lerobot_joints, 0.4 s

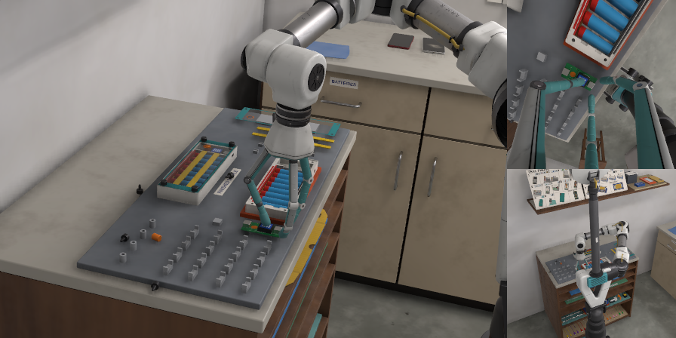R joints 115 36 -112 114 -81 75 71, 440 -70 38, 3 0 -100, -100 -4 -3, 36, tips 0 -23 197, 22 13 200, -22 13 200. Torso joints 272. Base. Camera 109 1169 757, 27 -86 -43, -94 -33 7
{"j1.pos": 115.4, "j2.pos": 36.3, "j3.pos": -111.6, "j4.pos": 113.7, "j5.pos": -81.0, "j6.pos": 74.7, "j7.pos": 71.2, "grip.pos": 21, "thumb_x.pos": 0.0, "thumb_y.pos": -22.7, "thumb_z.pos": 197.3, "index_x.pos": 22.1, "index_y.pos": 12.8, "index_z.pos": 199.8, "middle_x.pos": -22.1, "middle_y.pos": 12.7, "middle_z.pos": 199.8, "t1.pos": 272.4, "forward.pos": 0.0, "left.pos": 0.0, "turn_left.pos": 0.0}

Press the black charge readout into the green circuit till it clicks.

{"j1.pos": 116.6, "j2.pos": 36.3, "j3.pos": -111.7, "j4.pos": 113.3, "j5.pos": -78.3, "j6.pos": 75.7, "j7.pos": 69.9, "grip.pos": 23, "thumb_x.pos": 0.0, "thumb_y.pos": -27.4, "thumb_z.pos": 200.9, "index_x.pos": 22.2, "index_y.pos": 12.8, "index_z.pos": 199.8, "middle_x.pos": -22.7, "middle_y.pos": 12.2, "middle_z.pos": 199.7, "t1.pos": 271.4, "forward.pos": -0.2, "left.pos": 0.1, "turn_left.pos": 0.0}
